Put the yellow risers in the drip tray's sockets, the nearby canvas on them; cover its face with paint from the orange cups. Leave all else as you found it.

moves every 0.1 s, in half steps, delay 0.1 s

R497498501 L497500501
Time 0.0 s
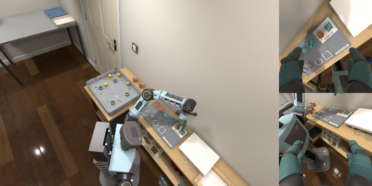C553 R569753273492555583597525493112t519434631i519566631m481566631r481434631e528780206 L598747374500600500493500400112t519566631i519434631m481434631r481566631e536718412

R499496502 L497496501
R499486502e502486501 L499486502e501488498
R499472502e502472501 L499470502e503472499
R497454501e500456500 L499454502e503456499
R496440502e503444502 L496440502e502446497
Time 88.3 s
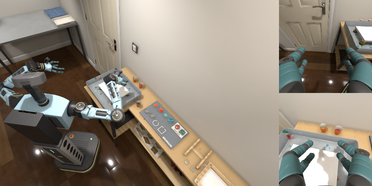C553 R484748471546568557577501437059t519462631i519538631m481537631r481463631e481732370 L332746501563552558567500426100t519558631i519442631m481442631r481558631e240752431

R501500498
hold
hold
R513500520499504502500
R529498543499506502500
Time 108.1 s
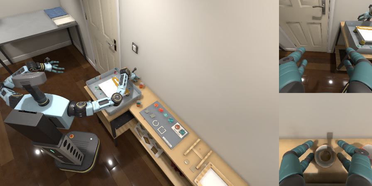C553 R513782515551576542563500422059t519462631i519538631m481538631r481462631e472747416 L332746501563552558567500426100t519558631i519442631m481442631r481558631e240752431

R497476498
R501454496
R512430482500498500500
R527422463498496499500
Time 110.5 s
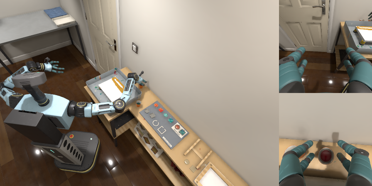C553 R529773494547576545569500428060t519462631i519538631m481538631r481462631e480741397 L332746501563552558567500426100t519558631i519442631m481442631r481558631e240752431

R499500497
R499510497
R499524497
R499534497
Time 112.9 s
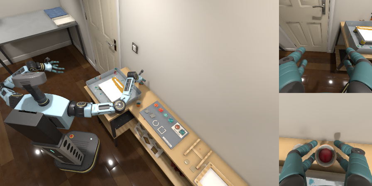C553 R526765492543576548571505430039t519473631i519528631m481529632r481471631e481739394 L332746501563552558567500426100t519558631i519442631m481442631r481558631e240752431

R393470415519474544500m500495499
R385486410520472546500
R381496408520472549500r500505499
R381500408521472552500m500495499e467458375
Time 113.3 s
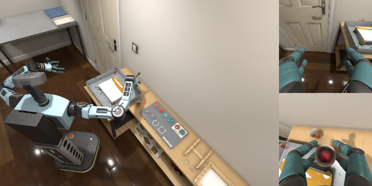C553 R509759479519577561576527442038t519473631i519527631m481528632r481471632e481730375 L332746501563552558567500426100t519558631i519442631m481442631r481558631e240752431

R383500409521472552500
R385500410522472550500r500506499
R390502413520474549500m500494499
R405500426518478543500
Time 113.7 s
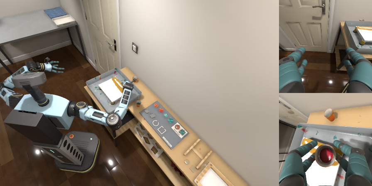C553 R490760466490571570574553458038t519473631i519527631m481528632r481472632e475724356 L332746501564552558567500426100t519558631i519442631m481442631r481558631e240752431

R423500442514482533500
R450500463509486523500m500494498r500507498
R473500480m500493498
hold
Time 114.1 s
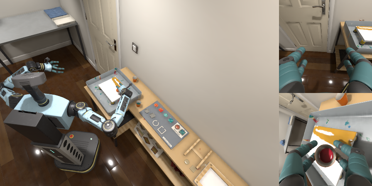C553 R479760457472562573567567469038t519473631i519527631m481528631r481472631e470726345 L332746501563552558567500426100t519558631i519442631m481442631r481558631e240752431

hold
hold
hold
Rm500492499r500507499
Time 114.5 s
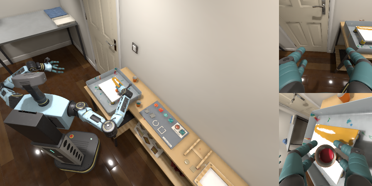C553 R478760457470562573566568470038t519473631i519527631m481528631r481472631e470727344 L332746501563552558567500426100t519558631i519442631m481442631r481558631e240752431

hold
Rr500508499
Rm500492498r500508498
hold
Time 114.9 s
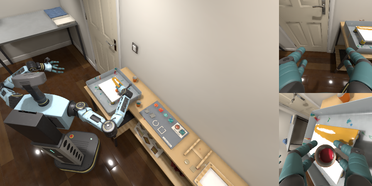C553 R478760457470562573566568470038t519473631i519527631m481528631r481472631e470727344 L332746501563552558567500426100t519558631i519442631m481442631r481558631e240752431

hold
Rm500491498r500509498
hold
R499500497503500507500
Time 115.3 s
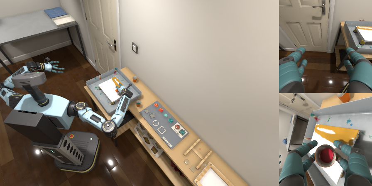C553 R478760457470562573566568470038t519473631i519527631m481528631r481472631e470727344 L332746501563552558567500426100t519558631i519442631m481442631r481558631e240752431

R502504497504500519500
R505504496507500533500
R508506496509500542500
R508506496511500545500
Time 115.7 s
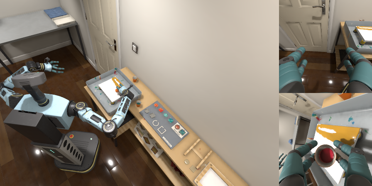C553 R478760457463556574558576471038t519473631i519527631m481528631r481472631e470728344 L332746501563552558567500426100t519558631i519442631m481442631r481558631e240752431

R508506496510500543500m500490499
R507504497508500539500r500510499
R507502497507500533500
R501498503506500528500m500490498r500510498
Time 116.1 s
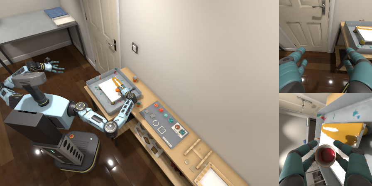C553 R479761456452542577539589476038t519473631i519527631m481528632r481472631e471733346 L332746501563552558567500426100t519558631i519442631m481442631r481558631e240752431

R491498511505500522500
R480498523505500518500
R469498537505500515500
R460498546503500514500m500489497
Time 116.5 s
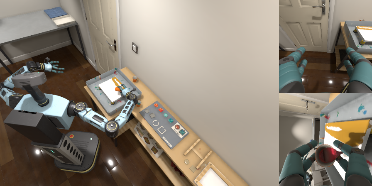C553 R478761459447534578528594478038t519473631i519527631m481528632r481473631e472735347 L332746501563552558567500426100t519558631i519442631m481442631r481558631e240752431

R457498551r500510497
R455498554502502508500
R453498553501502506500
R453498553501500506500
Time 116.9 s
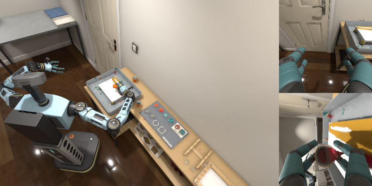C553 R472761467445530578522595479038t519473631i519527631m481527631r481472631e475735352 L332746501563552558567500426100t519558631i519442631m481442631r481558631e240752431

R453498553501500506500r500511498
R455498554501500506500
R453498553501500506500
R453498553501500506500
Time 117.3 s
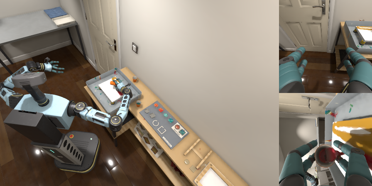C553 R464760476444528578519596480038t519473631i519527631m481527631r481472631e477735358 L332746501563552558567500426100t519558631i519442631m481442631r481558631e240752431

R453498553501502506500m500489497r500512497
R453498553503502507500
R453498553
R453498553501500506500
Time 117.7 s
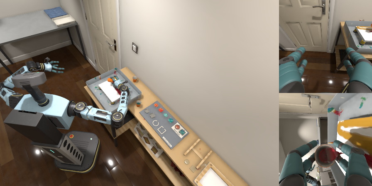C553 R457760485443525578516597480038t519473631i519527631m481527631r481472631e480736365 L332746501563552558567500426100t519558631i519442631m481442631r481558631e240752431

R453498553501500506500
R455498554501500506500
R455498554503500507500
R452498548r500512497
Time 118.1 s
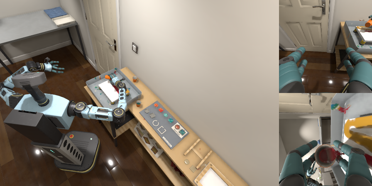C553 R450760494442523578513597481038t519473631i519527631m481527631r481472631e481736373 L332746501563552558567500426100t519558631i519442631m481442631r481558631e240752431

R449498534503502507500
R446498510503502507500
R447498482503502507500r500513497
R464498460501500506500
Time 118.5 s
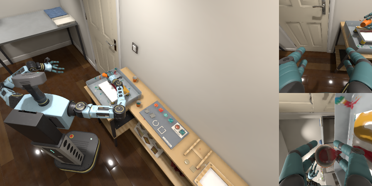C553 R443760499442520579510598482038t519473631i519527631m481527631r481473631e482736380 L332746501563552558567500426100t519558631i519442631m481442631r481558631e240752431

R494498448501500506500
R518498443500498507500
R536498442502498508500m500488497e492506442 Le502502501
R543498442
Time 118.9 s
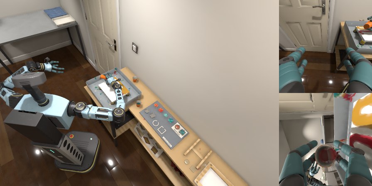C553 R441760491442518579506598482038t519473631i519527631m481527631r481473631e481736374 L332746501563552558567500426100t519558631i519442631m481442631r481558631e240752431

R546498441503500507500
R546498441503500507500
R546498441502500508500
R546498441502500508500
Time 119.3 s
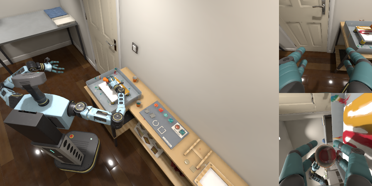C553 R448760483441515579503599484038t519473631i519527631m481527631r481473631e479737364 L332746501563552558567500426100t519558631i519442631m481442631r481558631e240752431

R547498443502500511500
R548500441502498511500
R548500441503498514500
R548500441503498514500
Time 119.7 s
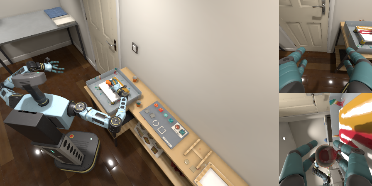C553 R456760473440510580497599485038t519473631i519527631m481527631r481473631e477738356 L332746501563552558567500426100t519558631i519442631m481442631r481558631e240752431

R547498443505500515500
R545498446505500515500
R539498451503500514500r500514498
R536498456503500514500
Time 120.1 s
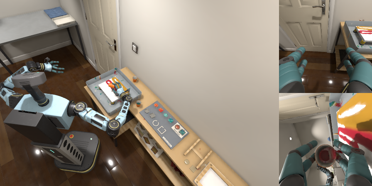C553 R464760464440504580489598487038t519473631i519527631m481527631r481473631e474738351 L332746501563552558567500426100t519558631i519442631m481442631r481558631e240752431

R534500460503500514500m500487498
R532500461505500515500m500487497
R530500462505500515500r500513497e492512487
R529500464504500512500r500513496e492510487
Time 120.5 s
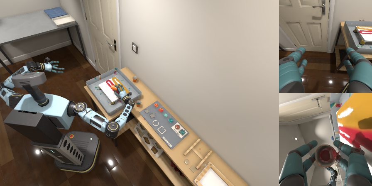C553 R469760458440498580481597488038t519473631i519527631m481528631r481473632e472739348 L332746501563552558567500426100t519558631i519442631m481442631r481558631e240752431

R524498468e494508491
R521498471e494506491
R519498474m500486497r500513496
R514498478
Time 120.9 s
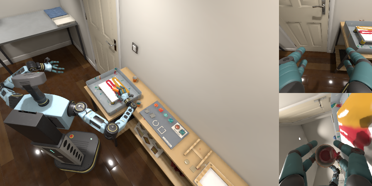C553 R473760453440494580477597490038t519473631i519527631m481528631r481473631e471740346 L332746501563552558567500426100t519558631i519442631m481442631r481558631e240752431

R510498485
hold
hold
hold
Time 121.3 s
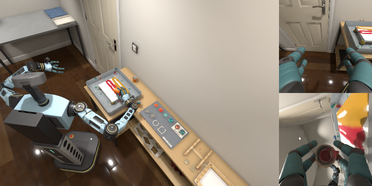C553 R475760451440494580477597489038t519473631i519527631m481528631r481473631e470740345 L332746501563552558567500426100t519558631i519442631m481442631r481558631e240752431

hold
Rm500485496
hold
hold
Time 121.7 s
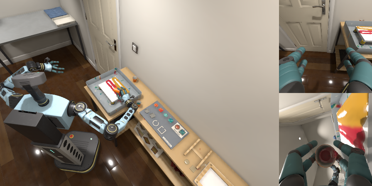C553 R475760451440494580477597489038t519473631i519527631m481528631r481473631e470740345 L332746501563552558567500426100t519558631i519442631m481442631r481558631e240752431

Rr500513496
hold
Rr500513496
hold
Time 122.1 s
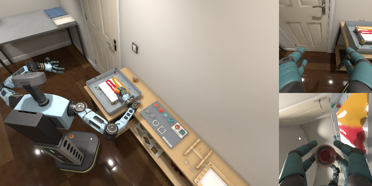C553 R475760451440494580477597489038t519473631i519527631m481527631r481473631e470740345 L332746501563552558567500426100t519558631i519442631m481442631r481558631e240752431

hold
hold
hold
hold
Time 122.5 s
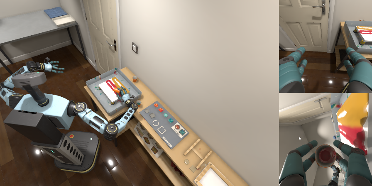C553 R475760451440494580477597489038t519473631i519527631m481527631r481473631e470740345 L332746501563552558567500426100t519558631i519442631m481442631r481558631e240752431

hold
hold
hold
hold
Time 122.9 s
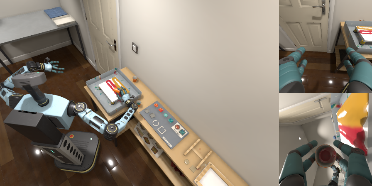C553 R475760451440494580477597489038t519473631i519527631m481527631r481473631e470740345 L332746501563552558567500426100t519558631i519442631m481442631r481558631e240752431

hold
hold
hold
R497496501495498485500r500514497
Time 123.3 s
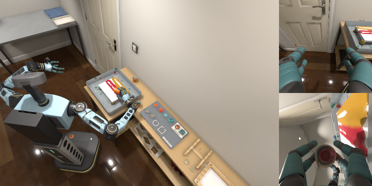C553 R475760451440494580477597489038t519473631i519527631m481527631r481473631e470740345 L332746501563552558567500426100t519558631i519442631m481442631r481558631e240752431

R497494505492498468500
R500488512487498444500
R504484519483498427500
R515478532480500413500
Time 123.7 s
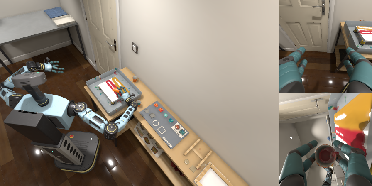C553 R475759452439509579495599485038t519473631i519527631m481527631r481473631e470738345 L332746501563552558567500426100t519558631i519442631m481442631r481558631e240752431

R527474542480500406500
R545470558481500401500m500485497
R560468568482500404500
R566474567483506420500
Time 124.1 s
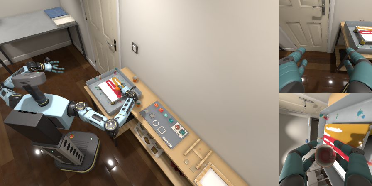C553 R479757458450542576537589475038t519473631i519527631m481527631r481473631e472730348 L332746501563552558567500426100t519558631i519442631m481442631r481558631e240752431

R568482561485512440500
R574490558482520450500
R585494563480524451500r500515497
R595496570479528448500m500486496
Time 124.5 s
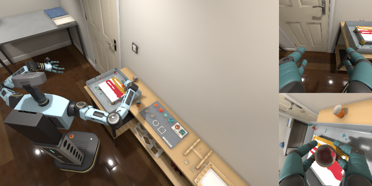C553 R492755469477566571568563463038t519473631i519527631m481527631r481472631e476725358 L332746501563552558567500426100t519558631i519442631m481442631r481558631e240752431

R600498573477530447500
R604498575477532444500
R604500575477534444500r500515496
R605508574477534444500
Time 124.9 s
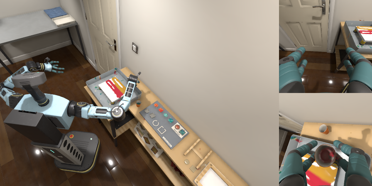C553 R507754479504576564576540449038t519473631i519527631m481527631r481472631e481728373 L332746501563552558567500426100t519558631i519442631m481442631r481558631e240752431

R601524571479532445500e496562634
R585554560481528452500r500516496
R564580549485522461500
R538588530489514473500
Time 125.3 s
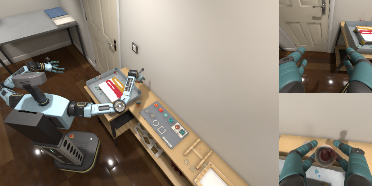C553 R524758491535578552573512433038t519473631i519527631m481527631r481472631e481738393 L332746501563552558567500426100t519558631i519442631m481442631r481558631e240752431

R519586515m500487496
R508576503
R500566500r500516495
R498556496
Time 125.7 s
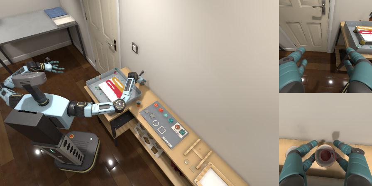C553 R529771495546576546570500428038t519473631i519527631m481527631r481473631e480742397 L332746501563552558567500426100t519558631i519442631m481442631r481558631e240752431

R497548498
R497538498
R497530498
R497520498
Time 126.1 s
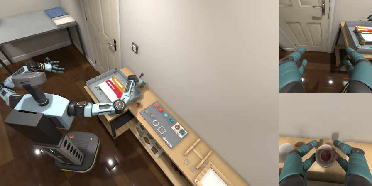C553 R529780495547576545570500428038t519473631i519527631m481528631r481474631e480743397 L332746501563552558567500426100t519558631i519442631m481442631r481558631e240752431

R499512497t500494500i500506500m500491498r500509497
Rt500489500i500511500m500498499r500501499
Rm500500499r500499499
Rm500502499r500498499
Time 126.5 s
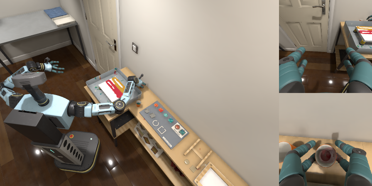C553 R529783494547576545570500428051t519466631i519533631m481528631r481472631e480744397 L332746501563552558567500426100t519558631i519442631m481442631r481558631e240752431

Rm500503500r500497500
Rm500504500r500496500
R497498498m500506501r500494501
Rm500507501r500493501
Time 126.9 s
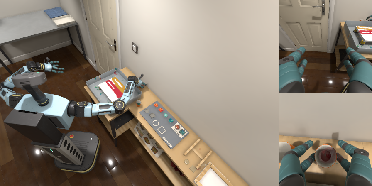C553 R529783495547576545570500428059t519462631i519538631m481532630r481469630e480744397 L332746501563552558567500426100t519558631i519442631m481442631r481558631e240752431

Rr500494501
hold
hold
hold
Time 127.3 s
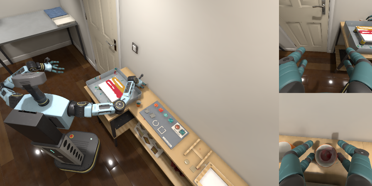C553 R529783494547576545570500428059t519462631i519538631m481537631r481463631e480744396 L332746501563552558567500426100t519558631i519442631m481442631r481558631e240752431

hold
hold
hold
hold
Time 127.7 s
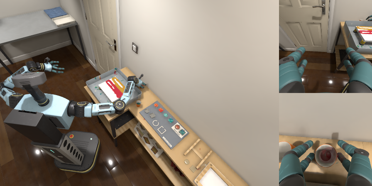C553 R529783494547576545570500428059t519462631i519538631m481538631r481463631e480744396 L332746501563552558567500426100t519558631i519442631m481442631r481558631e240752431

hold
hold
R499474497
R497450493501498498500
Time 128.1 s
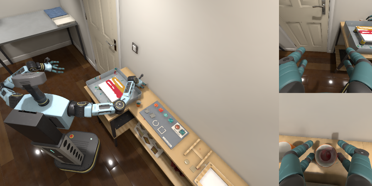C553 R529783494547576545570500428059t519462631i519538631m481538631r481463631e480744396 L332746501563552558567500426100t519558631i519442631m481442631r481558631e240752431

R496426473504490498500
R492418447507478497500
R489434414509462497500
R484458389512450496500
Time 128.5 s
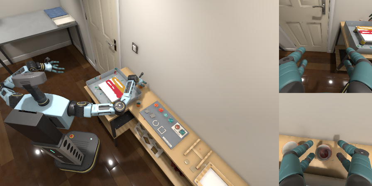C553 R529774492545575549573500431060t519462631i519538631m481538631r481463631e481740392 L332746501563552558567500426100t519558631i519442631m481442631r481558631e240752431

R481480375515444495500e481394346
R480492367517442497500
R483496365517442497500
R487498363518442498500
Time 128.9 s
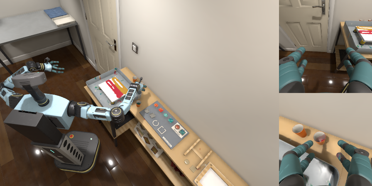C553 R525769472529569567591502459060t519462631i519538631m481538631r481462631e480725368 L332746501563552558567500426100t519558631i519442631m481442631r481558631e240752431

R489498364518442498500
R487500367518440498500
R484502372519440496500
R481504383518442495500
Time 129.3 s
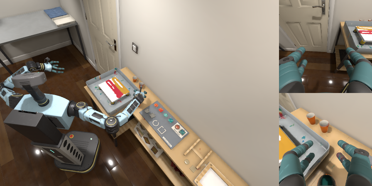C553 R523769454511563577599502485060t519462631i519538631m481538631r481462631e473725350 L332746501564552558567500426100t519558631i519442631m481442631r481558631e240752431

R484516408514454497500
R487526436510468499500
R493524464506480499500
R495516482503490499500
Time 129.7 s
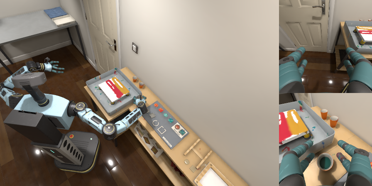C553 R521771438490556582599500512060t519462631i519538631m481538631r481462631e469733342 L332746501563552558567500426100t519558631i519442631m481442631r481558631e240752432

hold
hold
R498498496
hold
